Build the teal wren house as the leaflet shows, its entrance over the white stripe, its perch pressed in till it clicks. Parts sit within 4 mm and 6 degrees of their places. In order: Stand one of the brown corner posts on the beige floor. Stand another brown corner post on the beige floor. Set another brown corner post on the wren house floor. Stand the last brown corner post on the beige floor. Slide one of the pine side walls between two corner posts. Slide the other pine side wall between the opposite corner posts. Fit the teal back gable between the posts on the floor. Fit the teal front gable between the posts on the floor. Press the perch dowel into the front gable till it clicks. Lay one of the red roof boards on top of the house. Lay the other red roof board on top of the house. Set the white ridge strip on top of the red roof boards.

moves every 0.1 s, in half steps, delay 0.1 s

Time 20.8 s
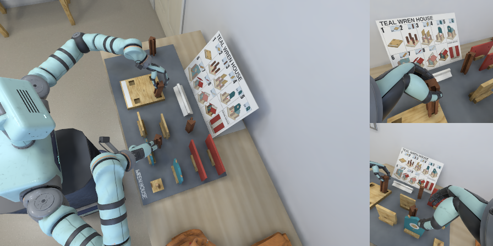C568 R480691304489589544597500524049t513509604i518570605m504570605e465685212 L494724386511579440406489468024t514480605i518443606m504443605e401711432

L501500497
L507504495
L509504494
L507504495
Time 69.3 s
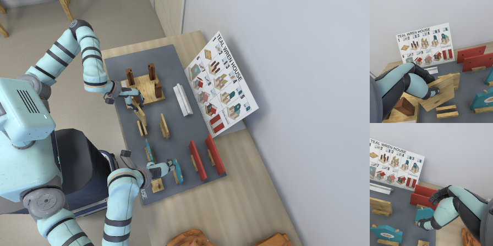C568 R496694290498589545600500504049t513509604i518570605m504570605e457686203 L472707350529585457421495439005t513469604i518453605m503452605e411681422

L493454542497464503500
L494464550497464503500
L492474557499464503500
L492482561499462503500
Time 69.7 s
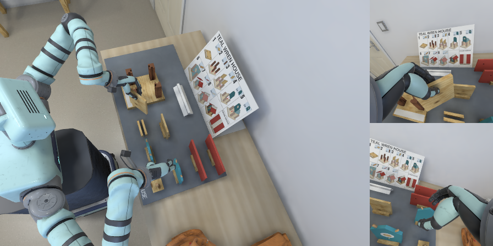C568 R496694290498589545600500504049t513509604i518570605m504570605e457686203 L471697359538585463441491419005t513469604i518453605m503452605e408672421

L492490568497462503500
L494496571497464503500
L493498574497464503500
L493498576497464503500
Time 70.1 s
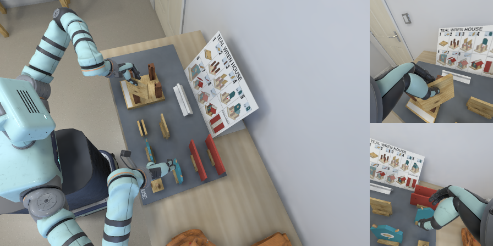C568 R496694290498589545600500504049t513509604i518570605m504570605e457686203 L470695374545585473467488407005t513470604i518453605m503452605e401669423

L493498576499464503500
L493498574499462503500
L493496574497462503500
L493496574497464503500
